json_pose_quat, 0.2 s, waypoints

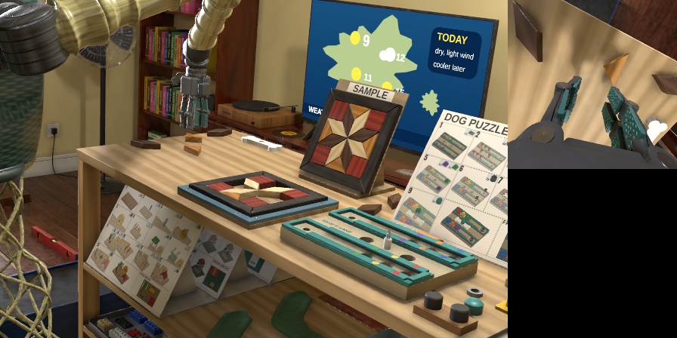R 789 40 977, 0 -1 -100, 100 -1 0, 48. Base. Camera -739 -1576 1486, 72 64 -28, 68 -73 7
{"arm": {"position": [0.789, 0.040, 0.977], "rotation": [0.001, 0.711, 0.703, -0.004], "gripper": 0.048}, "base": [0.000, 0.000, 0.000]}

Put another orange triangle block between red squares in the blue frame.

{"arm": {"position": [0.811, 0.073, 0.972], "rotation": [0.005, 0.708, 0.706, -0.003]}}
